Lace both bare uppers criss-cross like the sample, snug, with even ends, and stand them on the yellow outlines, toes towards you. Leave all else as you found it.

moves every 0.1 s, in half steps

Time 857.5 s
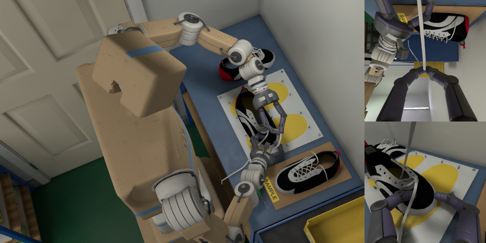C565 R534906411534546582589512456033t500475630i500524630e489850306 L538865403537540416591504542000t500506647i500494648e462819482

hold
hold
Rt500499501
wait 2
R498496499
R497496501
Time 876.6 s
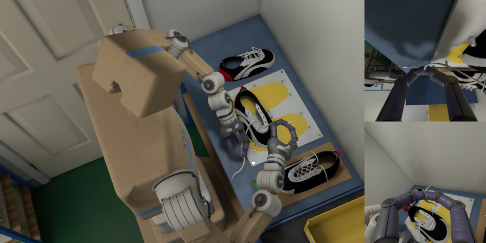C565 R545852404532519593575556464000t500493630i500505631e491847293 L507907397536567435587503550000t500506647i500494648e445837478

L505500491502452501500e464528483
L505500491502450501500i500533479
L502500492500462500500t500485491i500523486
L502498497500478500500t500501497i500503495
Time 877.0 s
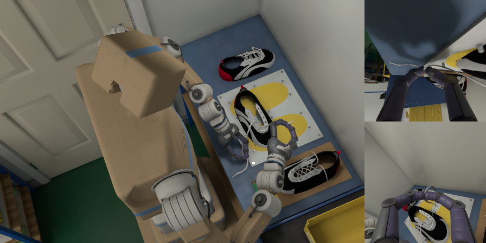C565 R544852404532519593575556464000t500493630i500505631e491847293 L509908396553568450567503574000t500506647i500494647e438843474

Lt500512499i500488499
Lt500514500i500485500
L496494500t500514501i500485501
L493488500t500506500i500493500
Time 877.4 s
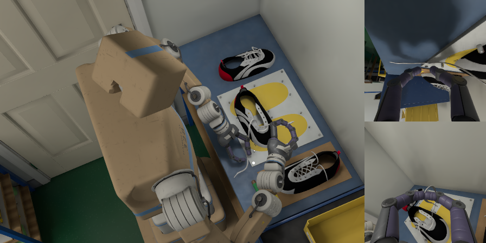C565 R545852404532519593575556464000t500493630i500505631e491847293 L509908396555568451564503576021t500519646i500482647e438843474

L486472503t500501500i500499500
L481456507t500498500
L480446518501504498500
L477442533502510497500
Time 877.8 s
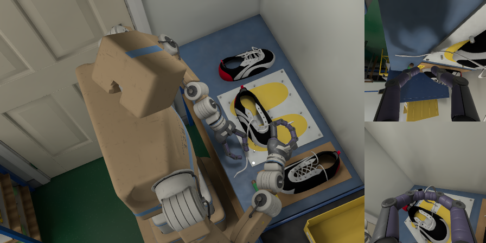C565 R545852404532519593575556464000t500493630i500505631e491847293 L506900397554568451565502576023t500520646i500481646e436841479

L479434557506526494500
L477430575511542490500
L478432585512554488500
L479440581512556488500
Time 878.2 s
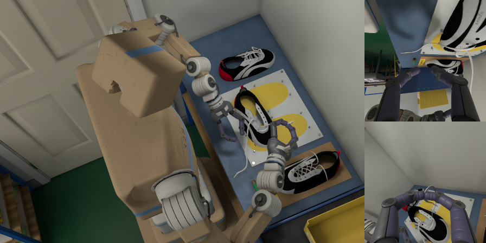C565 R545852404532519593575556464000t500493630i500505631e491847293 L502887411546568443582493557022t500520646i500481646e435829495

L484458553509540494500
L489474529505522496500
L495490509503510499500
hold
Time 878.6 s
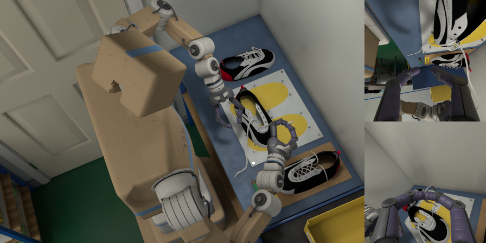C565 R545852404532519593575556464000t500493630i500505631e491847293 L500881419537569438591488540022t500520646i500481646e436821501

hold
hold
hold
R493516519498500518500 L515508521516526489500t500497499i500504499
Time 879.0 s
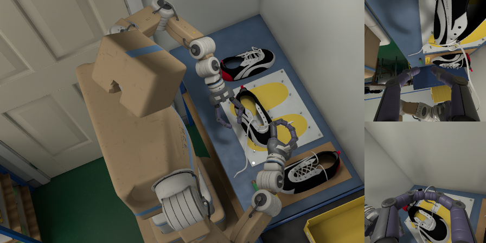C565 R545852404532519593575556464000t500493630i500505631e491847293 L500881419536570438591488539022t500520646i500481646e436820501

R489536538493500538500 L532518543535550477500t500494498i500509497
R487552555490500550500 L542522554543562475500t500497499i500504499
R485558559491500553500e508512582 L538520549542556477500t500502501i500498501
R484556556493500542500e488518589 L522510530529536487500
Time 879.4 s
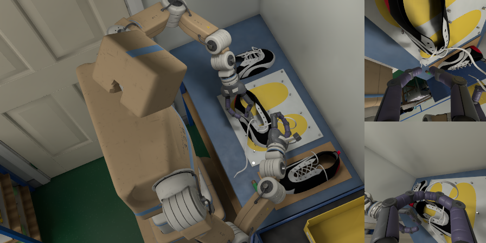C565 R542864416522533592550577461000t500493630i500505631e493848305 L508887430525581447594466493016t500517645i500485646e448814499

R483550546495498527500e480514582 L504502509512514496500
R485548540496498518500e482508568 L497498501
R486544534497500512500e483504558
R491540527496500510500e485502547
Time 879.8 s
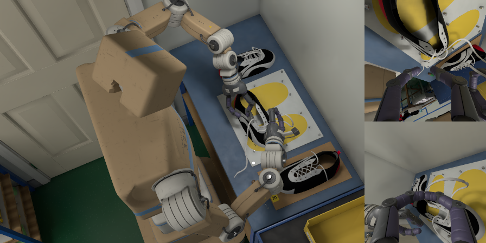C565 R540875425517537591541582459000t500493630i500505631e489851319 L508887430524582448593465489020t500519646i500483646e450813498

R492536521498500508500e489498540
R495528516e494498529
R496518510499502502500
R498508503499502502500
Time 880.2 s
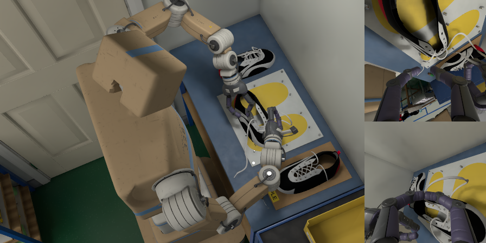C565 R539880428516538591538583459000t500493630i500505631e487851325 L508887430524582448593466490020t500519646i500483646e450813498

hold
R499498497
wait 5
R498496496 L498498496
hold
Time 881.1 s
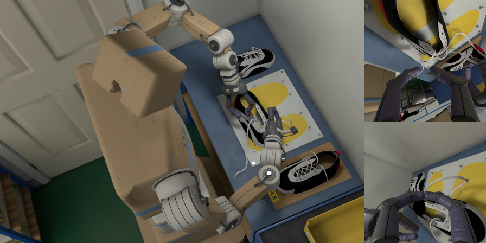C565 R539881428516539591537583458000t500493630i500505631e487851326 L508887430525582448593465490020t500519646i500483646e450813498

hold
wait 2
R496504491514510499500
R495512485529522499500
R492518479539530498500
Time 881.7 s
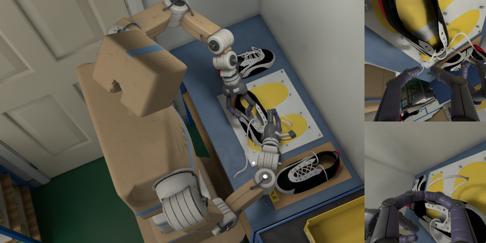C565 R539882427522530593535586464000t500493630i500505631e482852324 L508887430524582448593466490020t500519646i500483646e450813498

R492518479540532496500
R495514481531526495500
R497508489520516498500
R499502495510508499500
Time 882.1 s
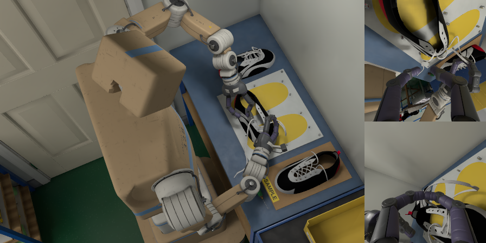C565 R538884423538510592532592477000t500493630i500505631e472854325 L508887430525582448593465490020t500519646i500483646e450813498

hold
hold
hold
hold
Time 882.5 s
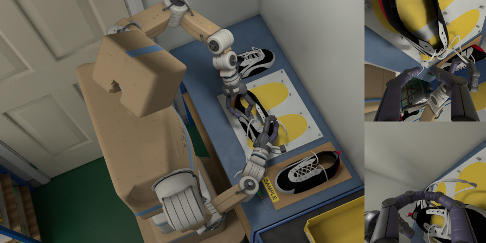C565 R538885423540507591532592478000t500493630i500505631e472854326 L508887430525582448593465490020t500519646i500483646e450813498

hold
hold
hold
R498500499506506494500
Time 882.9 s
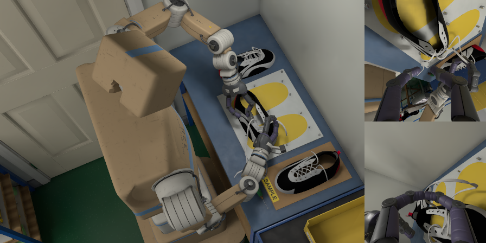C565 R538885423540508591532592478000t500493630i500505631e472854326 L508887430525582448593465490020t500519646i500483646e450813498

R498502499510510487500
R496504500509508489500
R496504500
R496502500
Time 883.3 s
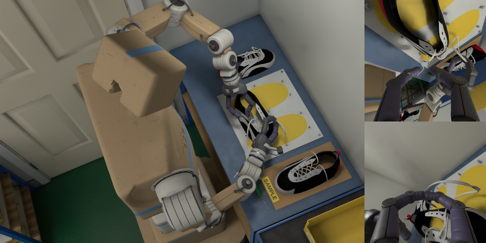C565 R538886424545500589536591481000t500493630i500505631e472854328 L508887430525582448593465490020t500519646i500483646e450813498

hold
hold
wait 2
R500498500
R502500501
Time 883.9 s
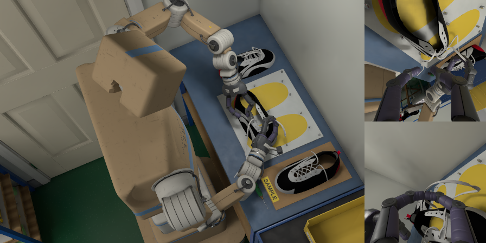C565 R538886424545500589536591481000t500493630i500505631e472853328 L508887430525582448593465490020t500519646i500483646e450813498

hold
hold
R498500499
R497502498
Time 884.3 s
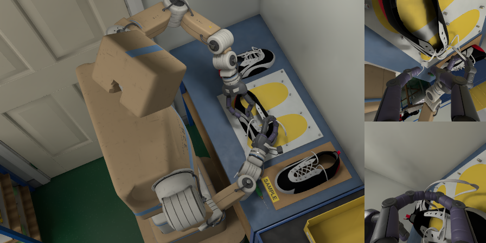C565 R538887424545500589536591481000t500493630i500505631e473853328 L508887430525582448593465490020t500519646i500483646e450813498

R494506499
R491508499
R491508499
R494506499
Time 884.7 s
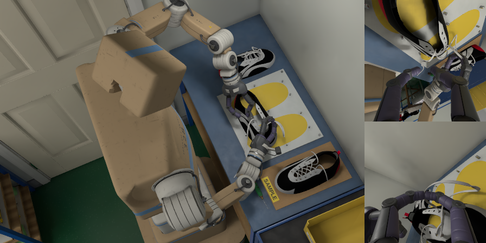C565 R537889424545500589536591481000t500493630i500505631e473853329 L508887430525582448593465490020t500519646i500483646e450813498

hold
hold
hold
R493504496496500500500
R489508495492498502500
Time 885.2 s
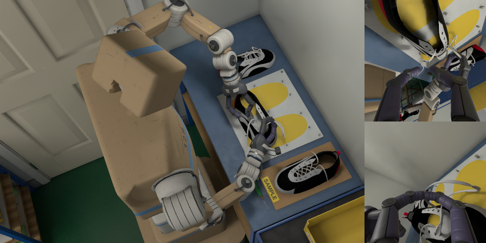C565 R536890424545501589536591480000t500493630i500505631e473853329 L508887430525582448593465490020t500519646i500483646e450813498

R490510501484494504500
R494510510477492507500
R496508514470492507500
R496506514465492507500
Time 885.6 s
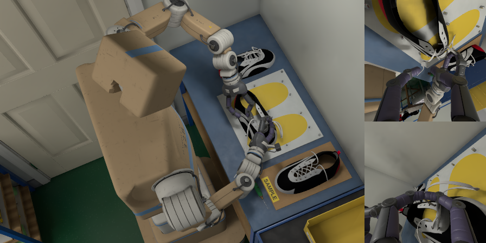C565 R535893426540517590534589468000t500493630i500505631e471853328 L508887430525582448593466490020t500519646i500483646e450813498

R495506511464490509500
R495508511464490509500
R498510508462490509500
R497512505462488509500
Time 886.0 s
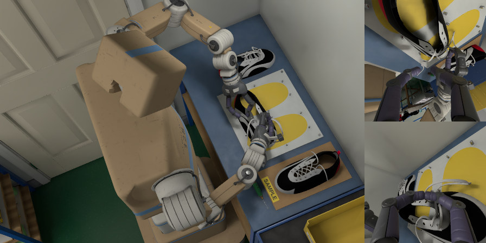C565 R534896429532542585531580448000t500493630i500505631e472853330 L508887430525582448593465490020t500519646i500483646e450813498

R500514500466490510500
R499514497470492507500
R499510497482494503500e526492507
R499502497
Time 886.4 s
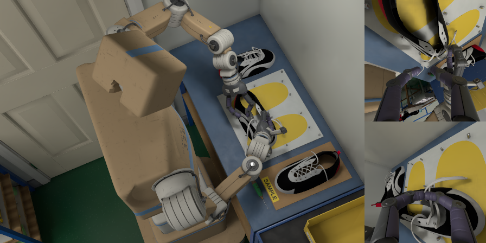C565 R534899429525560576531570435000t500493630i500505631e477852333 L508887430525582448593465490020t500519646i500483646e450813498

hold
R499496497499500502500
hold
hold
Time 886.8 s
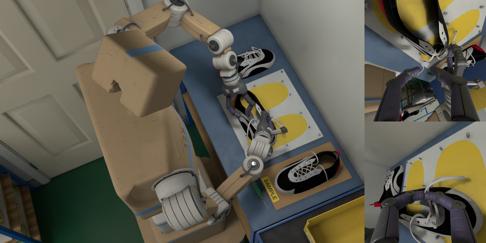C565 R534899429524561576531569435000t500493630i500505631e478851333 L508887430525582448593465490020t500519646i500483646e450813498

hold
hold
L507496493523522486500
L515496488547546473500
L522494483565566462500e577460458
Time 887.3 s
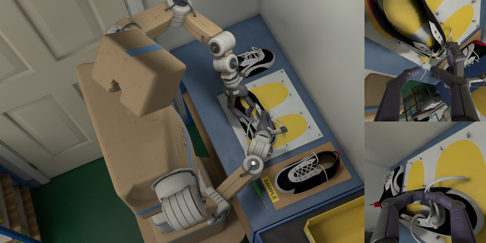C565 R534899429524561576531569435000t500493630i500505631e478851333 L510887429525587457587460470020t500519646i500483646e455811496

L525496482572572459500
L521496485565564462500
L512496491546544474500
L506496494526524485500
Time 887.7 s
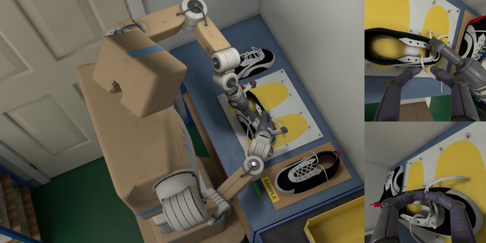C565 R534899429524561576531569435000t500493630i500505631e478852333 L514887427535592483552465422020t500519646i500482646e467805486

hold
L498498499501502498500
hold
hold
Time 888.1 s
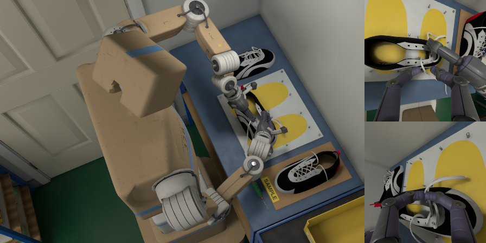C565 R534899429524561576531569435000t500493630i500505631e478852333 L515887427537591485548467419020t500519646i500482646e468804485

hold
R503496495497508505500
R505494491494516513500
R504496490491520518500
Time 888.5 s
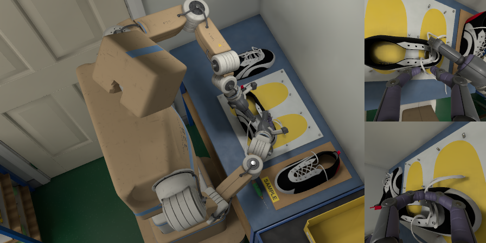C565 R535899428525563573524569432000t500493630i500505631e477852334 L515887427537592485548467419020t500519646i500482646e468804485

R500500488490522520500e499494513
R500500493493516515500e505494508
R499500495496508507500
hold
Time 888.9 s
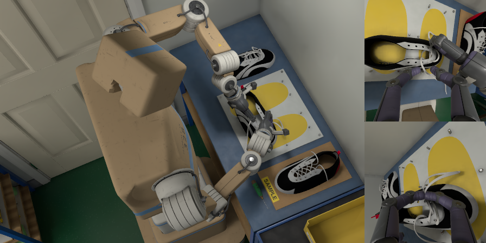C565 R535900426526569567510567427000t500493630i500505631e477851335 L515887427537591485548467419020t500519646i500482646e468804485

hold
hold
L506504520490514505500
L517510541478528513500
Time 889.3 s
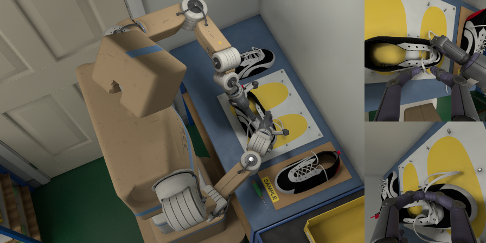C565 R535900426526569567509567427000t500493630i500505631e477851335 L516888430533592479544465418020t500519646i500482646e467804487

L523520554469530512500
L521526550469522509500
L512522533478512505500
L504508512
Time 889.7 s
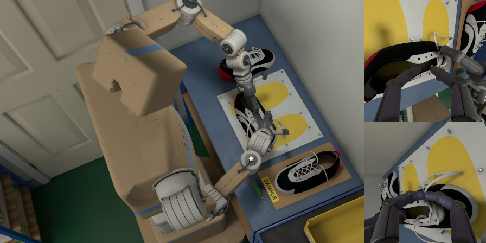C565 R535900427526569567509567427000t500493630i500505631e477851335 L519892438523588459536453419020t500519646i500482646e461805492

hold
L498496496500500500500
L498498499
hold
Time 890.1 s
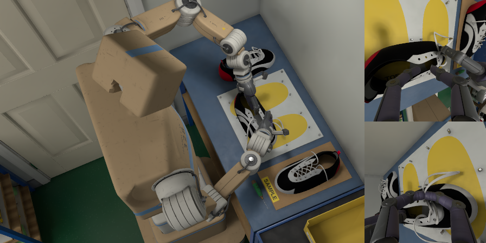C565 R535900426526569567510567427000t500493630i500505631e477851335 L519892438523588458536452420020t500519646i500482646e461805493

L498500499
L499508497498502499500
L500522496496504500500
L501532494496506500500
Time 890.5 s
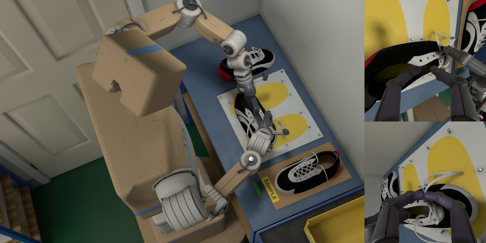C565 R535900426526569567510567427000t500493630i500505631e477851335 L520896438522587456534451420020t500519646i500482646e461807492

L503536495494508499500
L504532493493506496500
L504528490490506494500
L505520489490506489500
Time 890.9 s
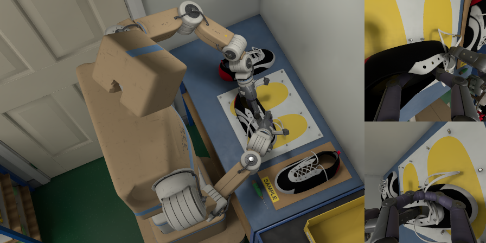C565 R535900426526569567510567427000t500493630i500505631e477851335 L521903436522583450529445421020t500519646i500482646e462812488

L507514485488508485500
L508510484487508483500
L509508482488506485500
L508506484491504488500
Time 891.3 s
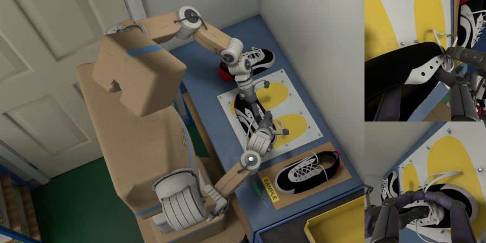C565 R535900426526569567510567427000t500493630i500505631e477851335 L523905433528576441518436425020t500519646i500482646e460816487

L507504481494502491500
L506504483
L506502483
L506502487
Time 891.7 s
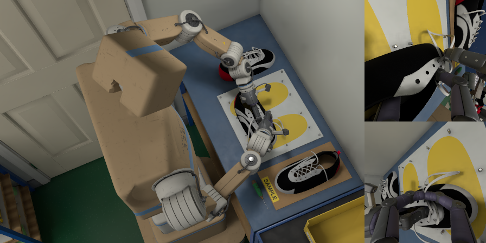C565 R535900426526569567510567427000t500493630i500505631e477851335 L524906430529574440516434427020t500519646i500482646e460819484

L505502489502500497500
L503500495506500487500
L501498498507500476500
L500496500506500483500
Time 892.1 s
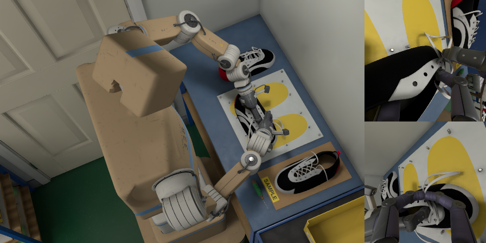C565 R535900426526569567510567427000t500493630i500505631e477851335 L525907429537573442509435424020t500519646i500482646e459820485

L498496499502500492500
hold
Lt500495500i500505500
hold
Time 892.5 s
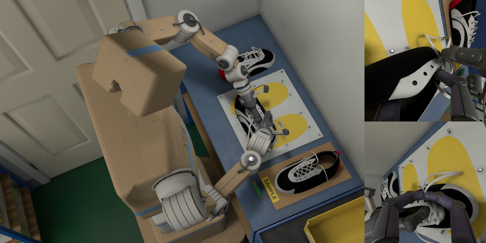C565 R535900426526569567509567427000t500493630i500505631e477851335 L526907429538572442508435424016t500516646i500484647e458820486

Lt500495500i500505500
Lt500495500i500505500
Lt500495500i500505500
Lt500495500i500505500
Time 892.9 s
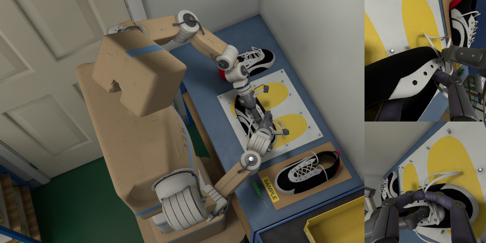C565 R535900426526569567510567427000t500493630i500505631e477851335 L526907429538572442508435424004t500510646i500490647e458820486

Lt500495500i500505500
Lt500495500i500505500
Lt500495500i500506500
Lt500494499i500507499
L498498499t500495499i500506499
Lt500491496i500511495
Lt500486493i500519490
